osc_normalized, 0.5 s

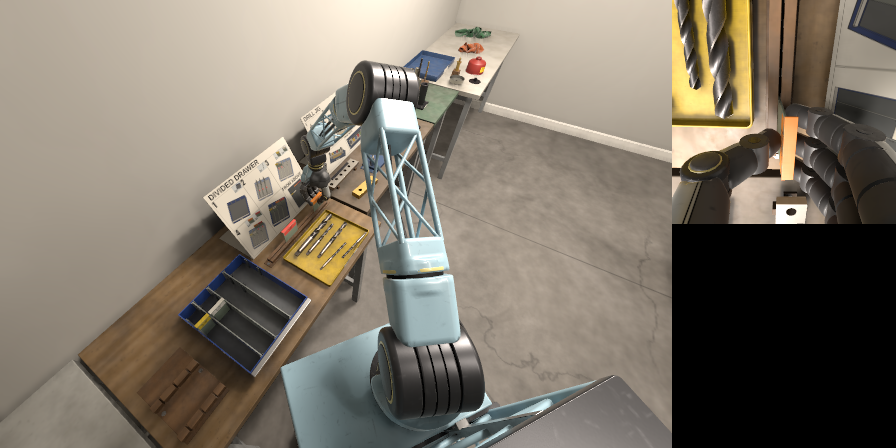R 833 -54 72, 3 2 -100, 81 59 4, 1, tips 0 -15 176, 30 9 178, 0 10 178, -30 9 178. Camera 11 176 942, 59 -23 -78, -36 -93 0

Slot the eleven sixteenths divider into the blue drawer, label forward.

[-0.024, 0.036, 0.437, 0.017, -0.141, -0.009, 1.00, 0.000, 0.163, -0.083, 0.000, -0.079, -0.041, 0.000, -0.079, -0.041, 0.000, -0.084, -0.043]
